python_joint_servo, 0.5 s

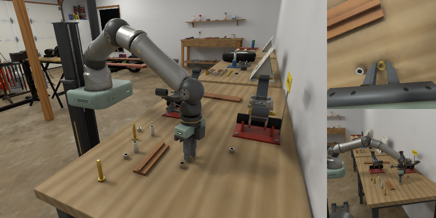R joints 33 66 19 60 -20 57 2, 657 -279 819, 0 0 -100, 28 96 0, 22. Torso joints 534. Base. Camera 829 -833 1216, -40 84 -37, 91 42 -3
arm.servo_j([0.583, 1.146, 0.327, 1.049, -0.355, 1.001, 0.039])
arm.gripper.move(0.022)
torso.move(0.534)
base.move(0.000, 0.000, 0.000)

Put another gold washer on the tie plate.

arm.servo_j([0.577, 0.871, 0.377, 1.350, -0.346, 0.983, 0.042])
arm.gripper.move(0.000)
